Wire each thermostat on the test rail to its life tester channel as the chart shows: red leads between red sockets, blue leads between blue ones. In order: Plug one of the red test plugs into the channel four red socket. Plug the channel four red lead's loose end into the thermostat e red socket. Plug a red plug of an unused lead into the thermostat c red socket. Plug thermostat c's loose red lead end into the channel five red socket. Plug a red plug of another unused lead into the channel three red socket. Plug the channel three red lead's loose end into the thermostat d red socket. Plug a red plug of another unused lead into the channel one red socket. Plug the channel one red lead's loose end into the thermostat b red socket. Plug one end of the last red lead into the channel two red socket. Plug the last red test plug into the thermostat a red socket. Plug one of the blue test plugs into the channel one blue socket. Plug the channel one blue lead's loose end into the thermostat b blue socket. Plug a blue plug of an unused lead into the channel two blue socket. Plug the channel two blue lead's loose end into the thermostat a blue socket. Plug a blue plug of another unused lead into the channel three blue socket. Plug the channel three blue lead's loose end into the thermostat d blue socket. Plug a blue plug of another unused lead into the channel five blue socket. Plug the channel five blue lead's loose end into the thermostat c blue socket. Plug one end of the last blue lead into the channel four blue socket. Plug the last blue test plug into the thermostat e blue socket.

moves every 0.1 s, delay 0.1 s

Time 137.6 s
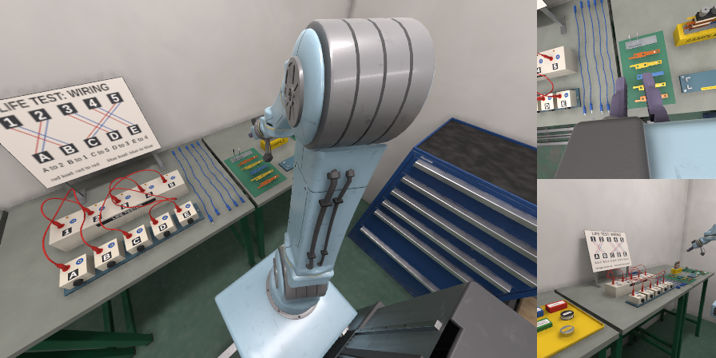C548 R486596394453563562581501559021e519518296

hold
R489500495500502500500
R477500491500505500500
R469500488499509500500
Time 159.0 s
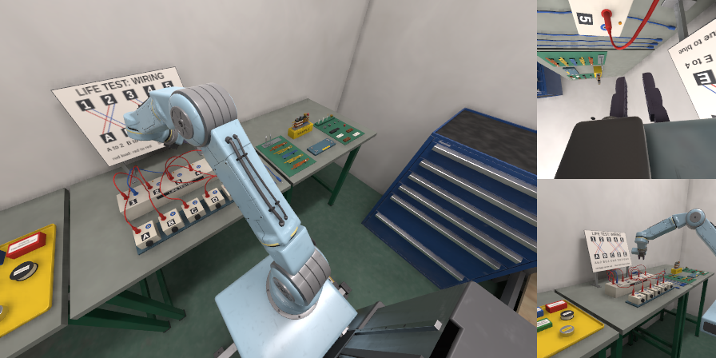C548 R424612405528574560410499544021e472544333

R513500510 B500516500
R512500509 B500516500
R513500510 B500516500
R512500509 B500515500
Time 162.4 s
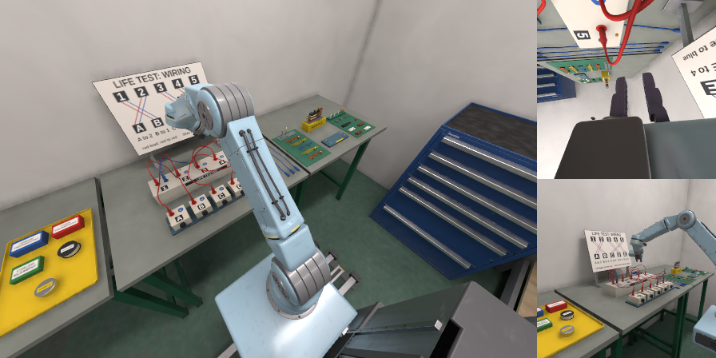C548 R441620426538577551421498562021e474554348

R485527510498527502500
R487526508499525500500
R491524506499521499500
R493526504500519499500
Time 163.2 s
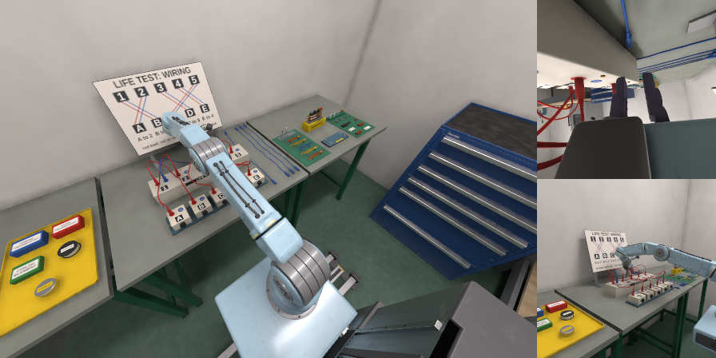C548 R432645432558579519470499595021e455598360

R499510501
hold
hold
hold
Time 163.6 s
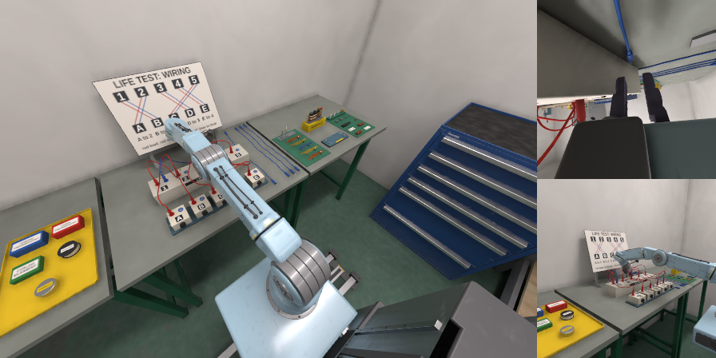C548 R432649432558579519469499595021e455600361

hold
R509510503500503498500
R517519506501505497500
R518522507501504498500
R515519505
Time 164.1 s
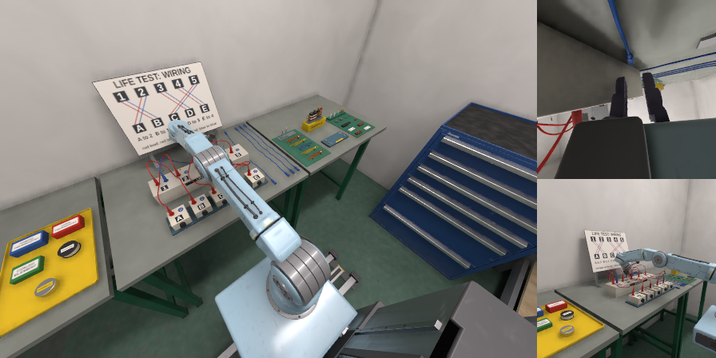C548 R437654434561577517474499596021e457603363

R510515503
R507511502
R503505503
R501504504
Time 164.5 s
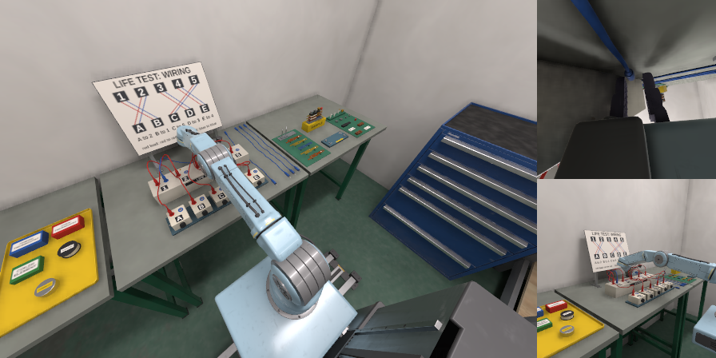C548 R440659435561577517475499597021e458603364

R500503504
R499502502
R499502501
R499503501
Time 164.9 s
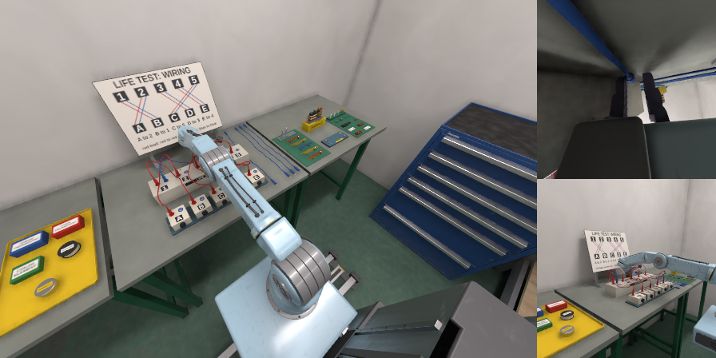C548 R441661436561577517474499597021e458606365

hold
hold
R500502500500500500479
hold
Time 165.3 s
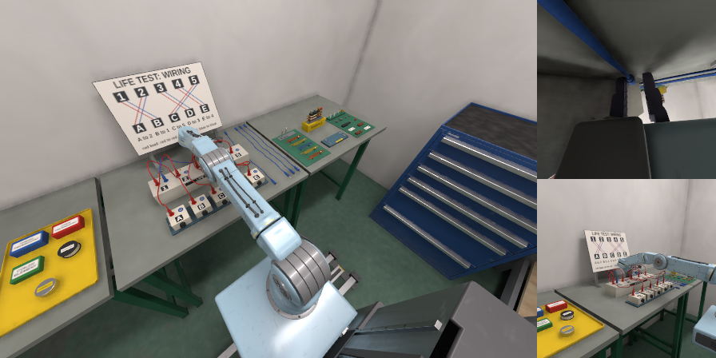C548 R440661437561577517474499597021e458607365

hold
hold
hold
hold
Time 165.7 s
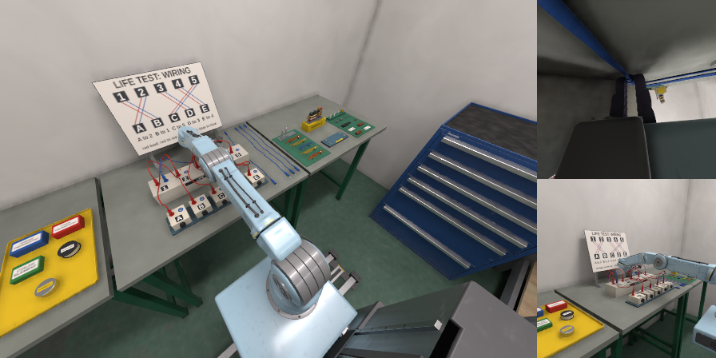C548 R440661437561577517474499597010e458607365

hold
hold
R495489499
R490475497
R490460494
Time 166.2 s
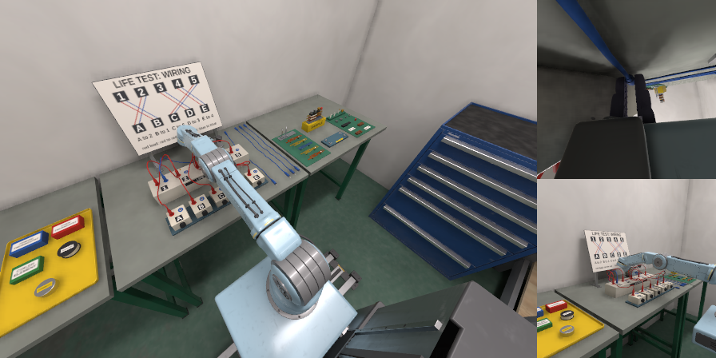C548 R438656436561577517474499597010e457606364

R493453491
R495445488
R497440486
R500437485
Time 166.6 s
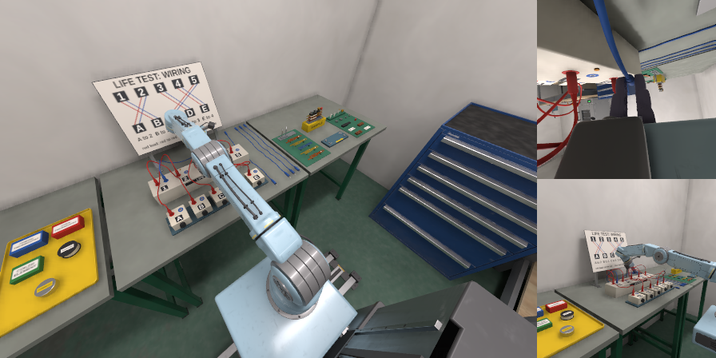C548 R436633431561577517474499597010e456592359

R500440484
R499448483501501503500
R499455483503501508500e513453485
R498465482505502514500e525445484
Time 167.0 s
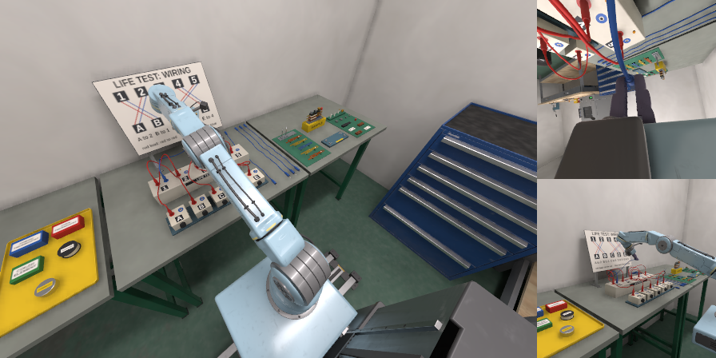C548 R436609424557580519475495597010e459574353

R495474481506504521500e533441482
R493482479507505525500
R491486477508506528500
R490491475508508530500
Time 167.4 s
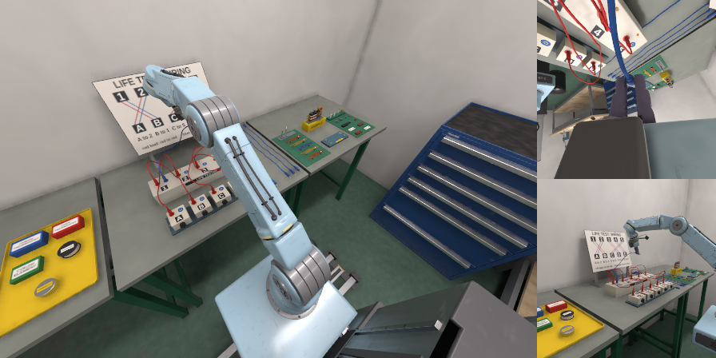C548 R433600415528593525487478597010e475550344

R491494475507509530500
R492497476505509529500
R493498477504509530500
R494497478504509529500
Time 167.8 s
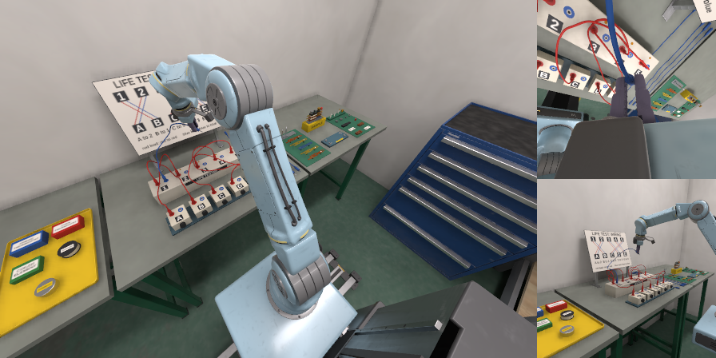C548 R429598404489594532513469594010e493534332

R495497478504510529500
R497497477502511529500
R498497476501512529500
R499497475501512528500
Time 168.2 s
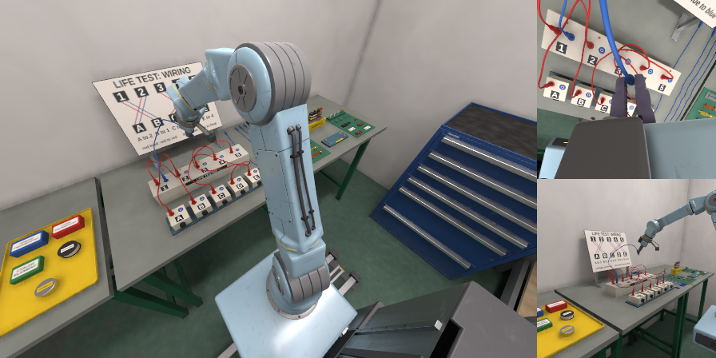C548 R427597393456580541540477589010e504526320

R499497471500513528500
R502497465499515527500
R504499460498516524500
R505506459498514516500
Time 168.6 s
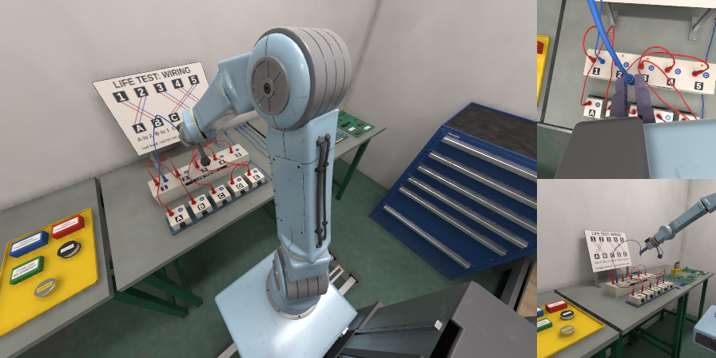C548 R428596378439559552564499577010e512521308

R506514463498511508500
R505520466498510503500
R506531474498509499500e490501503
R505544483498508494500e483506523
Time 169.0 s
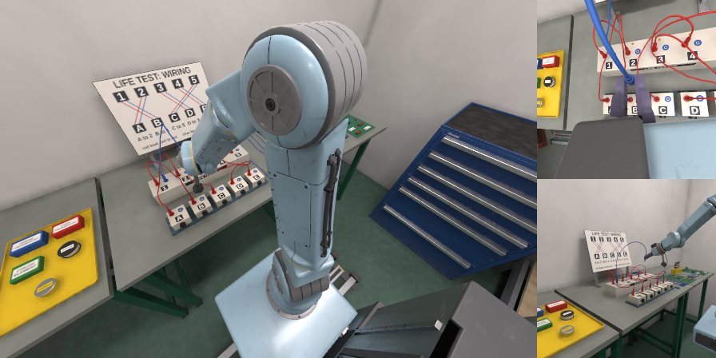C548 R431605364443557560575506566010e509520302

R503552491498507492500e475512536
R501553495499505493500
R501548499499503495500
R500542500
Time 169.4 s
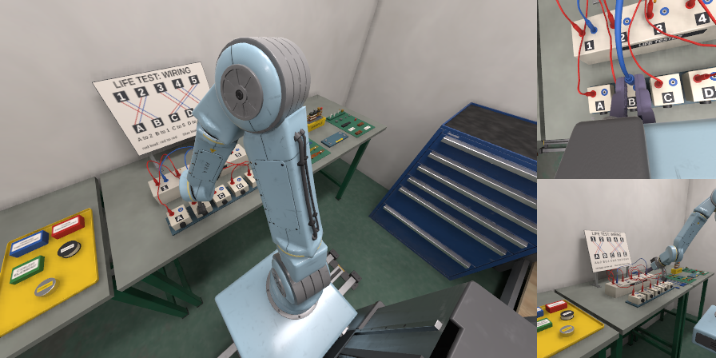C548 R432628361455563563581499559010e497527319

R500531499
R500522500
R500513500
hold
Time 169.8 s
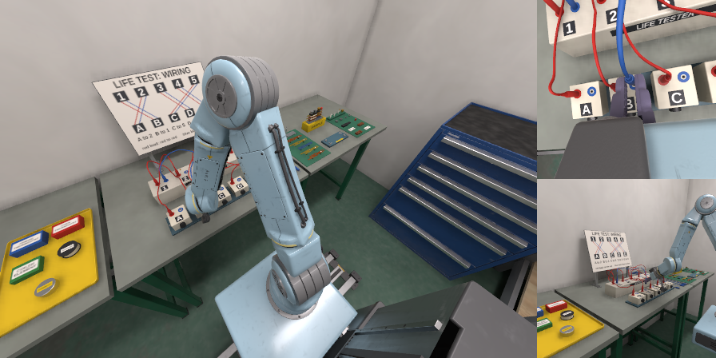C548 R432639361455564563581499559010e490533329

hold
hold
hold
R500505501
R501510501500500501500
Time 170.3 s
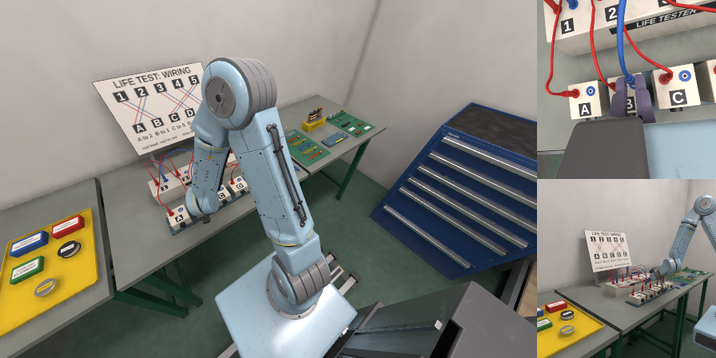C548 R432639361455563563581499559010e490533330

R501511501
R501510500500500501500
R500508499
R500507500
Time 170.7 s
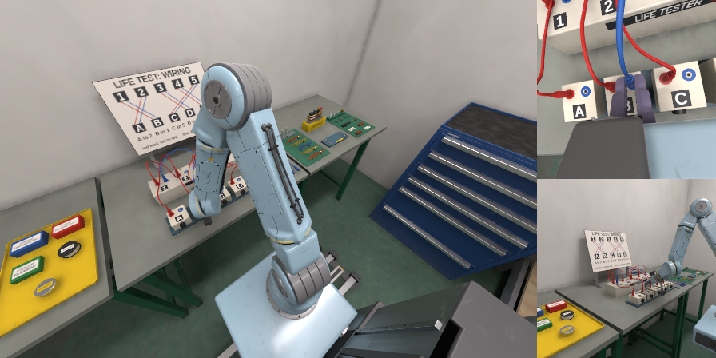C548 R432644361454563563581500559010e487537334

R500507500
R500507500
hold
R500503501
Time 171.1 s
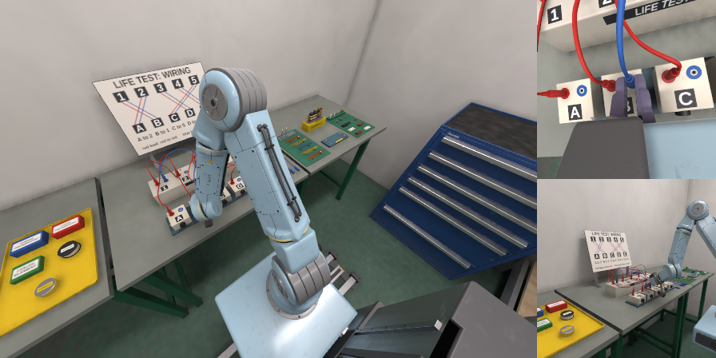C548 R432646361454563563581500559010e486539336

hold
hold
R500504501
R500507501
R500510501e496509510
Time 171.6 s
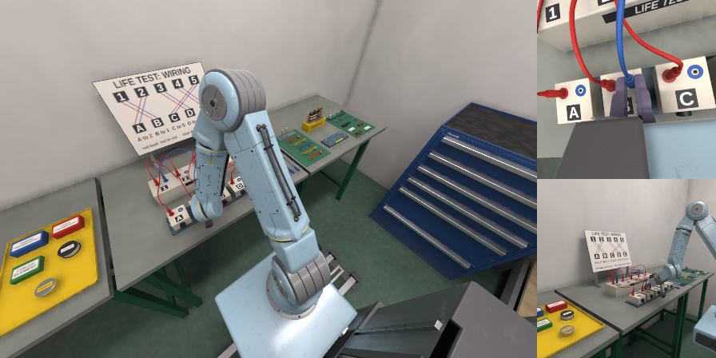C548 R432646361454562563581500559010e485539337

R500512501e495510512
Re497507507
R500505501
R500502501
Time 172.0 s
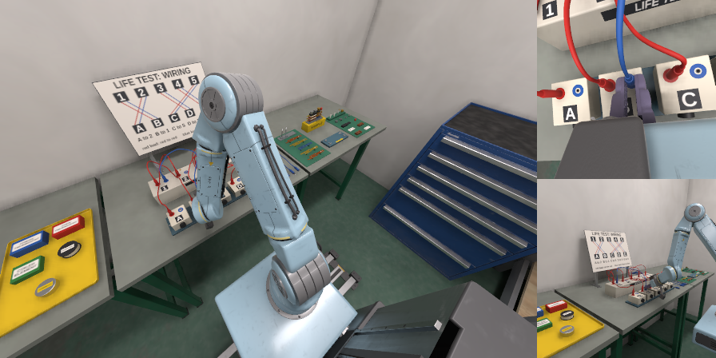C548 R432648361453561564581500559010e484541338

R500499500
R500498500
hold
hold
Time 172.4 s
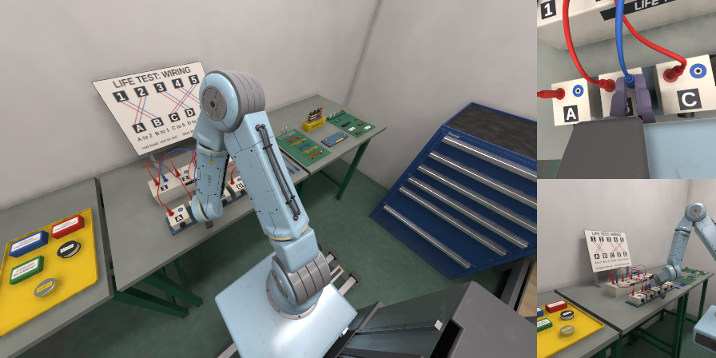C548 R432648361454563563581500559010e485540337

R500498500501500500510
hold
R500499500500500500500
hold
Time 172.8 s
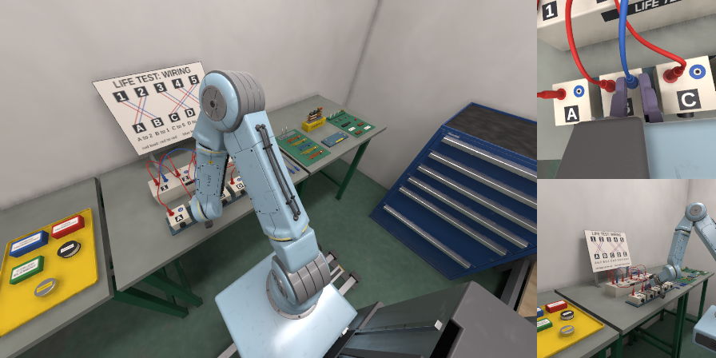C548 R432647361454563563581500559021e485540337

R501496498
R503488493
R505478490
R505468491
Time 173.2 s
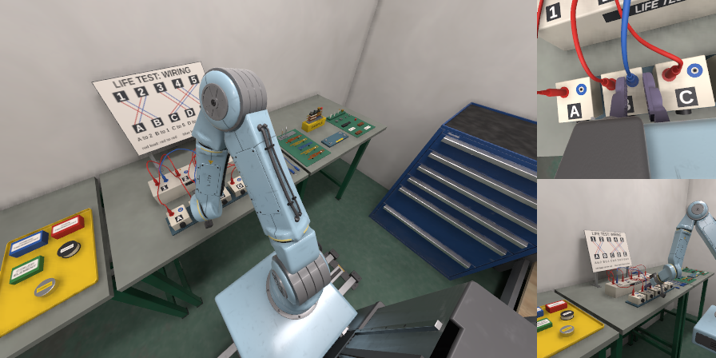C548 R433642359454563563581500559021e488535331

R505462493499497499500
R502460494496492498500
R500461496494488496500e539477460
R500464497493485495500e535483466
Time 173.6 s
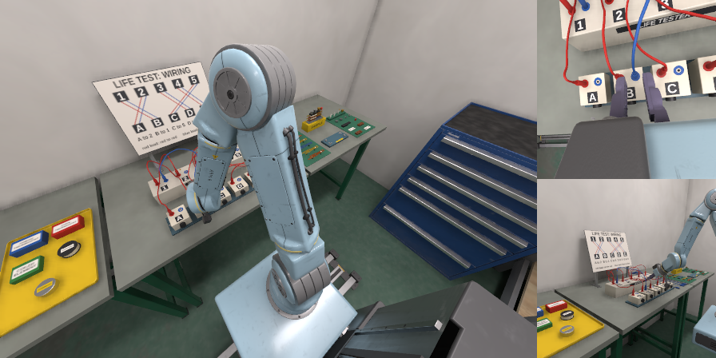C548 R434627356451566557576501565021e503523313

R500469498493483494500e527489471
R499471498493482493500
R501473498492482493500
R503474499492482492500
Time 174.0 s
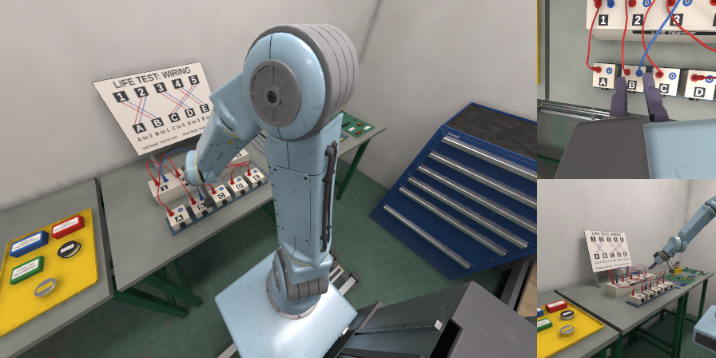C548 R434613355445576536557502582021e512519301

R506476504493481490500
R510477508493480488500
R516480512493480487500
R523484518493479484500
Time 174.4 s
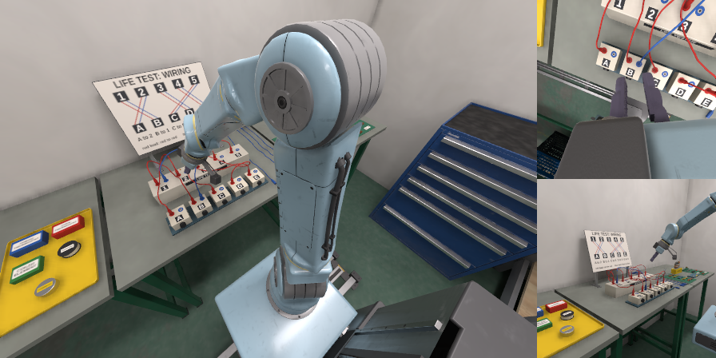C548 R438602357452587512531504595021e514519301

R529490523493479481500
R535496529494482477500
R539499533496487474500
R540501536497495473500
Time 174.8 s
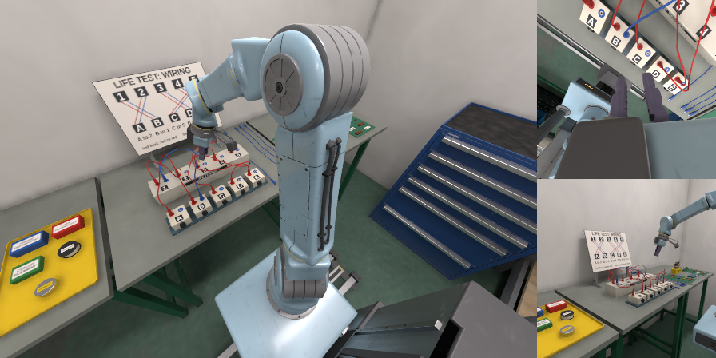C548 R452598368480598494505507600021e514523315

R540501536498504472500
R538502534498512473500
R534501530498517477500
R531501527497520479500
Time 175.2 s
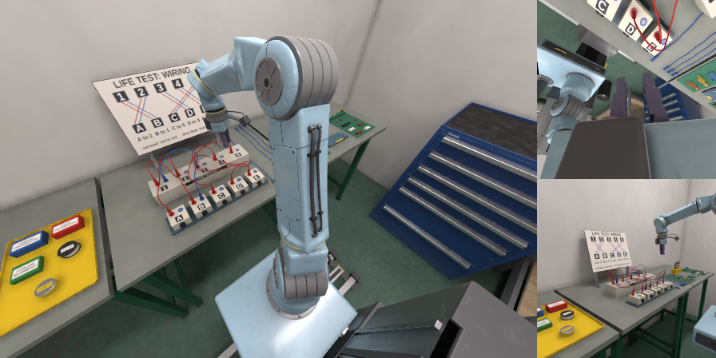C548 R469598383518598490517507598021e510528329

R529501525496523481500
R527501524495525483500
R527501523493525484500
R526503522492525486500
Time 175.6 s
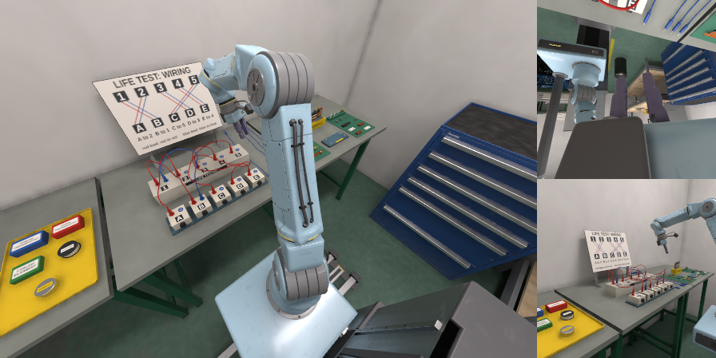C548 R482597394537589473552504585021e505536342

R526506523492525487500
R526511524492524488500
R524519523492522490500
R518531517492519493500
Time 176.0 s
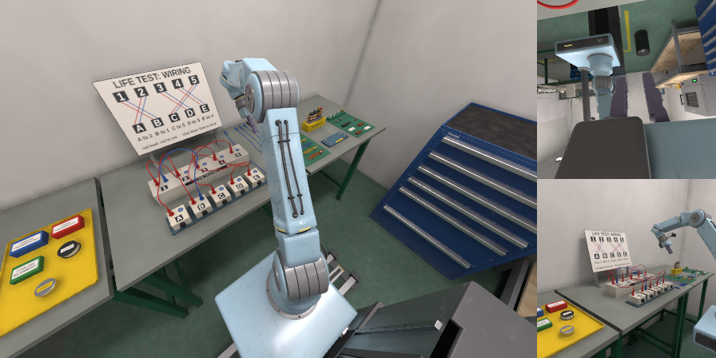C548 R494600404537577449580501560021e503549357

R511542510494513495500
R505552504497507497500e509523522
R501559501e510520518
R500559499e506520516
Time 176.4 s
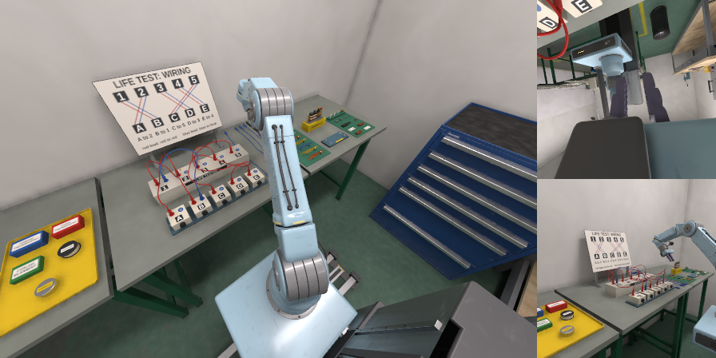C548 R498619408532571437589500545021e505560367

R500556497e505519514
R503546493
R506537489
R506527488
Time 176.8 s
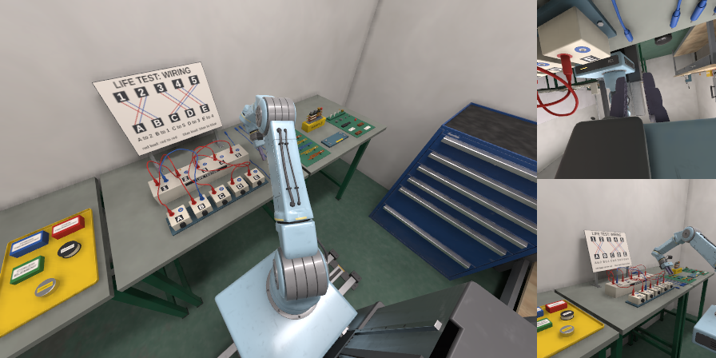C548 R499642405532571437589500545021e508567371

R505518490
R503508495
hold
hold
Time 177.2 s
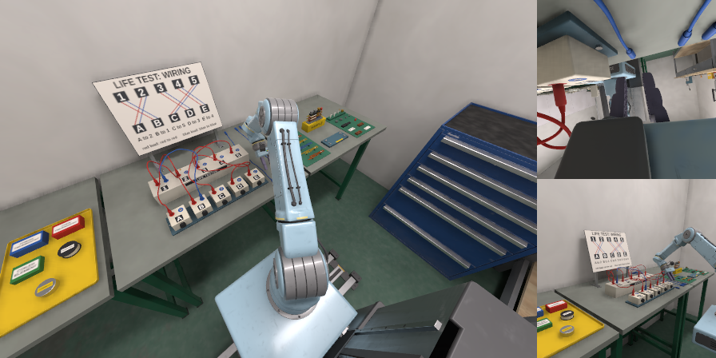C548 R501649402532571438589499545021e509567372

hold
hold
R504508493497500499500
R508515486495499498500
R509518484495499497500
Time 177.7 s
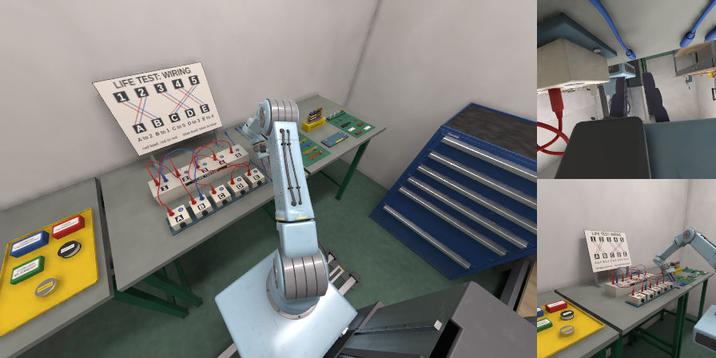C548 R502652399534568435589500546021e509568372

R508517484496500497500
R507516486
R506514489499500500500
R504511492
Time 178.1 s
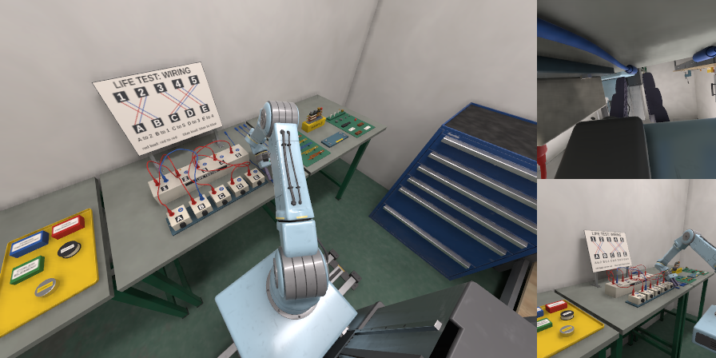C548 R505659393535565432589499546021e510570374

R503508495
R502504498
hold
R500501500500500500479
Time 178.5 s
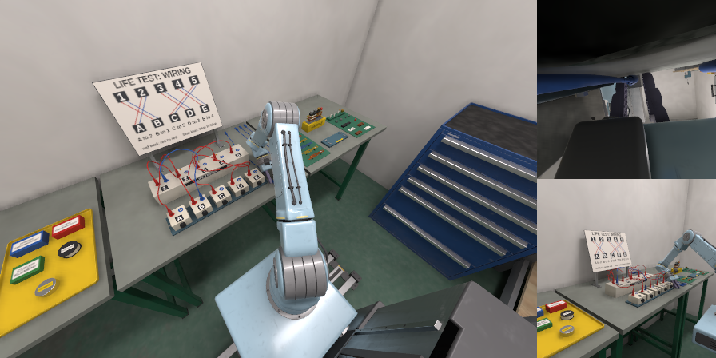C548 R506661392535565432589500546021e511571374

hold
hold
hold
hold
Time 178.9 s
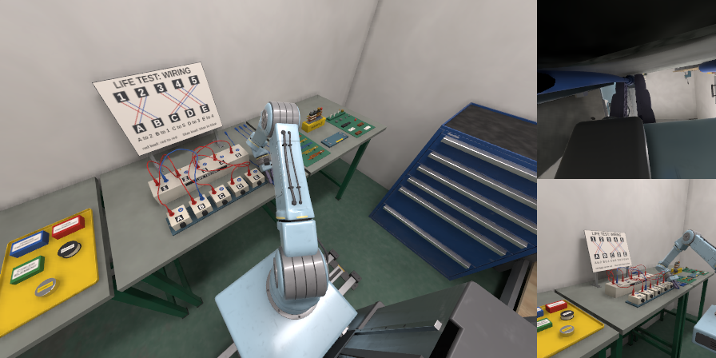C548 R506661392535564432589500546010e511571374

hold
R501501500
hold
hold
